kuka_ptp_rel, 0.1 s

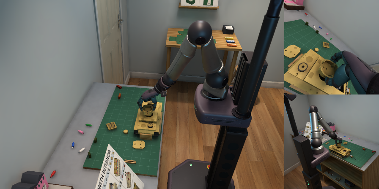R joints -46 34 -46 139 -37 -29 52, 420 37 141, 1 1 -100, 100 3 1, 53, tips 14 13 124, 24 81 126, 6 82 125, -10 43 56, -22 42 51. Torso joints 800. Base. Camera 291 1112 1010, 12 -81 -58, -99 -15 0

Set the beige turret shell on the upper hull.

PTP_REL {A1 -0.19, A2 0.68, A3 0.03, A4 0.03, A5 0.82, A6 -0.23, A7 -0.09}
GRIP(38.5)
